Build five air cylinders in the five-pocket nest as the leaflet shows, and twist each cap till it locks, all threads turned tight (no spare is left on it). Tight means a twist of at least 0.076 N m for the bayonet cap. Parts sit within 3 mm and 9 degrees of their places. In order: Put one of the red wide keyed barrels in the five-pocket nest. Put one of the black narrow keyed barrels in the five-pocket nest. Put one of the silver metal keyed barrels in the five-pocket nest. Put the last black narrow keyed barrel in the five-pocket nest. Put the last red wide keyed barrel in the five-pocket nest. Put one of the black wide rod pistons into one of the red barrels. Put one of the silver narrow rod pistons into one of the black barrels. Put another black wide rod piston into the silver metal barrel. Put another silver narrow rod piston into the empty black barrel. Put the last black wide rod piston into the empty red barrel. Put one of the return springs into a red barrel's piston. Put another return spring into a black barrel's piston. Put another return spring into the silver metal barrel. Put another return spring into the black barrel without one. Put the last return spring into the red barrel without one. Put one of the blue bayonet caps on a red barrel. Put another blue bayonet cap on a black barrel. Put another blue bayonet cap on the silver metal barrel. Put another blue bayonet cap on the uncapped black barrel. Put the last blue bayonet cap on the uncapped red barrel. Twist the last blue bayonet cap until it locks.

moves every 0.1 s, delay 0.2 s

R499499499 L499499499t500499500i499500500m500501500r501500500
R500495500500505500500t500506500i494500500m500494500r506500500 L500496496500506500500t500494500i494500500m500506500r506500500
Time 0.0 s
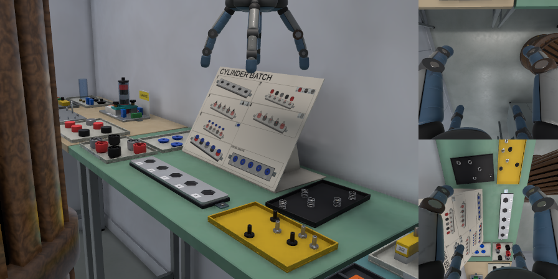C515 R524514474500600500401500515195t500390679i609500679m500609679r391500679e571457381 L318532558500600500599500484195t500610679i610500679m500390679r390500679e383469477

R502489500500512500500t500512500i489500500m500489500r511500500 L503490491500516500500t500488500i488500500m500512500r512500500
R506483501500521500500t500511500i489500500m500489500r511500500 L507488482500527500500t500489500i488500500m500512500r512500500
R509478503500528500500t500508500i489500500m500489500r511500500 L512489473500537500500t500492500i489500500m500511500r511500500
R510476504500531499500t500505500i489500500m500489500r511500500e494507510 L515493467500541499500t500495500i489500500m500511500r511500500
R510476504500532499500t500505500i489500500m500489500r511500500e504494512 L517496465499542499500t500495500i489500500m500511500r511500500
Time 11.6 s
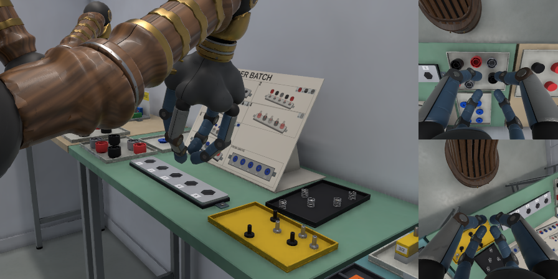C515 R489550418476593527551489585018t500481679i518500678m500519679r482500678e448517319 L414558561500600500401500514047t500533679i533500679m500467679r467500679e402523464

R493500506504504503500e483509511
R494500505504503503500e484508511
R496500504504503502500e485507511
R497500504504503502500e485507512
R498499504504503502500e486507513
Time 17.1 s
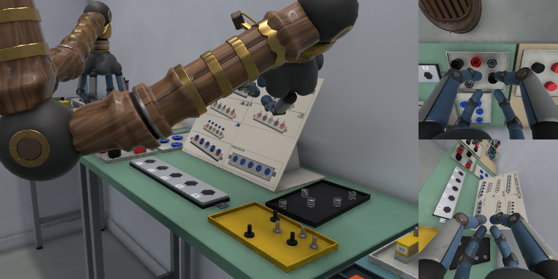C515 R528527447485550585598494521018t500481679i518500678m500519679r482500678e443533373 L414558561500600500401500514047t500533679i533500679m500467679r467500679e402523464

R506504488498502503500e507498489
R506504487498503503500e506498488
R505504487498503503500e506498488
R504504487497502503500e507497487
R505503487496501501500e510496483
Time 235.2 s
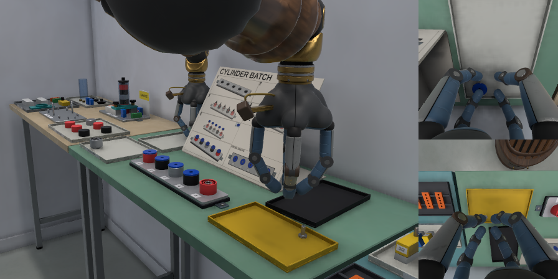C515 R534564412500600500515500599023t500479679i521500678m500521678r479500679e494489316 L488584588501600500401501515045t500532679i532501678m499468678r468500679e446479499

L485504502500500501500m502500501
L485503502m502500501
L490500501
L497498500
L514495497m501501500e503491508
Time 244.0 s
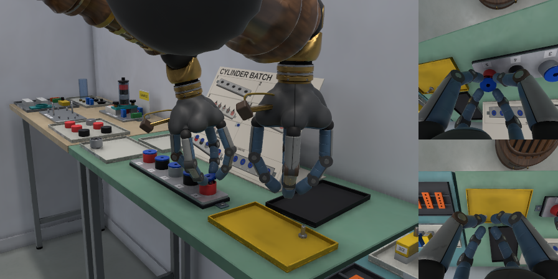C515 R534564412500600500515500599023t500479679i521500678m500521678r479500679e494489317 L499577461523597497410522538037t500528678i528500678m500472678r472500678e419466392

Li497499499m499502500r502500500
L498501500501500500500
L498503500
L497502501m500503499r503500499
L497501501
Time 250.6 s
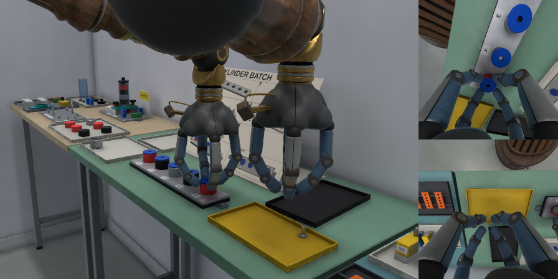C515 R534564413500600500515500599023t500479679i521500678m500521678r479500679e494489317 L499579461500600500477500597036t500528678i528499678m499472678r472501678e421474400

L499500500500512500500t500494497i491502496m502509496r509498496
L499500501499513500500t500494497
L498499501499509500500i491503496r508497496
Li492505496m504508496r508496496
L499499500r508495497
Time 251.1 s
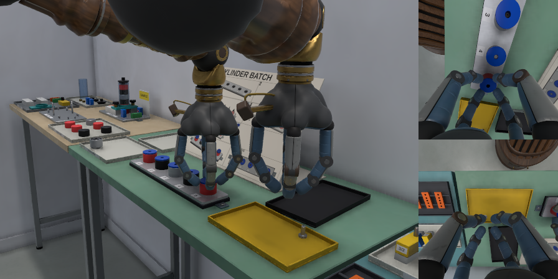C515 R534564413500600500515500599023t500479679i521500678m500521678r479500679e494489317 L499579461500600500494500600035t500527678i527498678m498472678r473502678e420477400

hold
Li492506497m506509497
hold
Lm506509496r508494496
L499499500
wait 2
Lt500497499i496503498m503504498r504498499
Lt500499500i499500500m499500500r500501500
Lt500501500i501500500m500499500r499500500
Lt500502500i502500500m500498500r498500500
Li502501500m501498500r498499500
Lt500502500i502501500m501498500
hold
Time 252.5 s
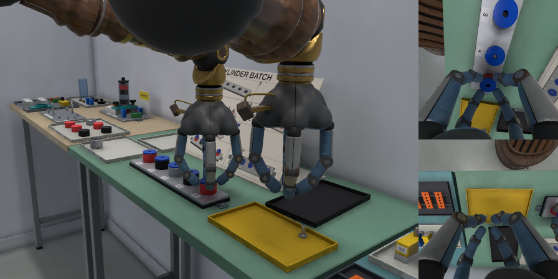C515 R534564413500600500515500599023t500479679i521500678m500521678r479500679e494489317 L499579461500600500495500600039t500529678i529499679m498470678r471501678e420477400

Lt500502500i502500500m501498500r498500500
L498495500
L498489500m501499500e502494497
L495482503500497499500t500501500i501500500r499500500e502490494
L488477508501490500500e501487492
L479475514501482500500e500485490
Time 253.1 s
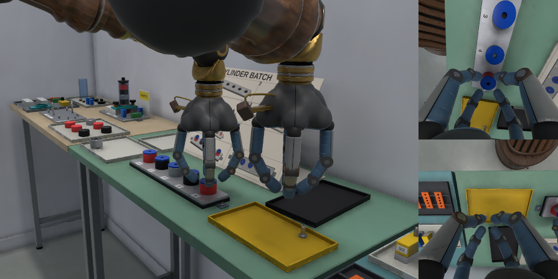C515 R534564413500600500515500599023t500479679i521500678m500521678r479500679e494489317 L499576461500600500495500600044t500532679i532500679m499468678r468500678e420476399

L471476519500476500500e500484490
L465479522500472501500e502484492
L464481523500471501500e503485494
L464482523500471501500e504485495
L464482524500471501500e507483497
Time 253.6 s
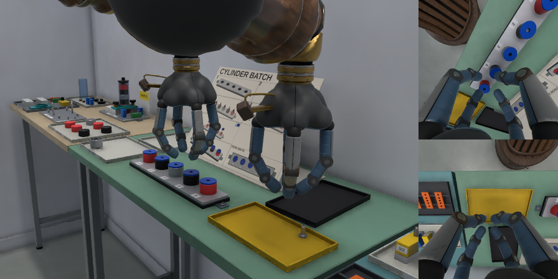C515 R534564413500600500515500599023t500479679i521500678m500521678r479500679e494489317 L485564470501600500455500589045t500533679i532500679m499468678r468500678e419467393

L463483524500471501500e509483499
L463483524500471501500e510484501
L466484522500471501500e511484502
L471486519500472501500e508492503
L478489515500475501500e505497503
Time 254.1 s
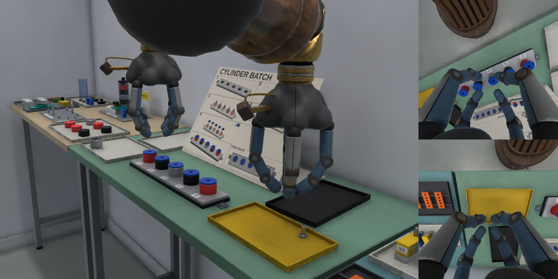C515 R534564413500600500515500599023t500479679i521500678m500521678r479500679e494489317 L465554483501600500414500551045t500533679i532500679m499468678r468500678e422458391

L485492510500480501500e503500503
L491496505500487501500e500504501
L496499502500494500500
L498499501
hold
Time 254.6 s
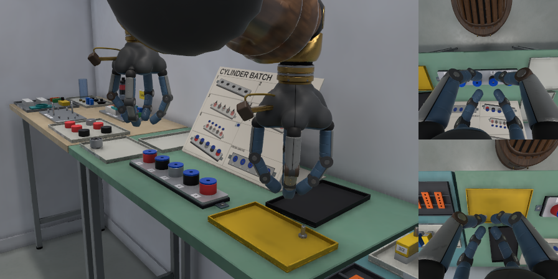C515 R534564413500600500515500599023t500479679i521500678m500521678r479500679e494489317 L457550489500600500401500517045t500533679i532500679m499468678r468500678e424457392

hold
hold
L498500500
hold
L498500500
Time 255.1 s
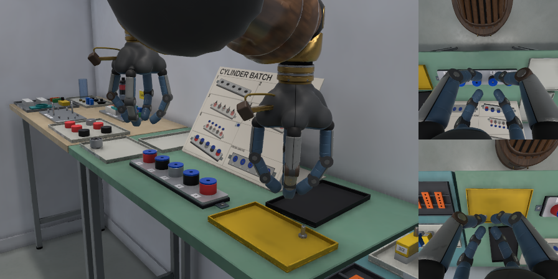C515 R534564413500600500515500599023t500479679i521500678m500521678r479500679e494489317 L457550489500600500401500516045t500533679i532500679m499468678r468500678e424457392

hold
hold
hold
hold
hold
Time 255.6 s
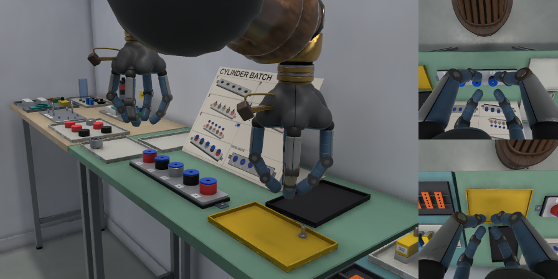C515 R534564413500600500515500599023t500479679i521500678m500521678r479500679e494489317 L457550489500600500401500516045t500533679i532500679m499468678r468500678e424457392

done
